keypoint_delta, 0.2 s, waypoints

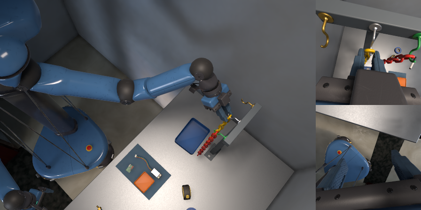R -534 1315 2, 15 99 -3, -28 1 -96, 94. L 250 917 301, 49 74 -46, -68 0 -73, 19. Base. Camera 1424, 0 94 35, 100 0 0

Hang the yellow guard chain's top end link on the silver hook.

R500500500 L499500499487500486515499516 B500499500
